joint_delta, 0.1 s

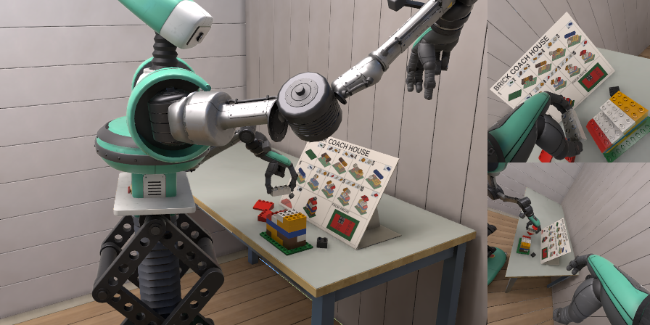R joints 99 43 -47 56 101 -111 -50, 525 -308 1286, 0 1 -100, 27 96 1, 77, tips 15 1 124, 24 93 125, 6 92 125, -10 40 66, -22 39 59. L joints -7 20 -17 139 -5 -92 34, 367 170 912, 0 0 -100, -99 -16 0, 58, tips 15 -9 125, 24 -81 125, 7 -82 125, -10 -43 56, -22 -42 51. Torso joints 316. Base. Camera -20 -1161 1426, 19 94 -30, 98 -20 -1

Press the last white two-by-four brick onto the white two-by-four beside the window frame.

R500500500500500500501501t500500500i500501500m500500500r500500500l501500499 L528444403476381453567485t502472496i499514498m499514497r500501500l500500500 B500500500
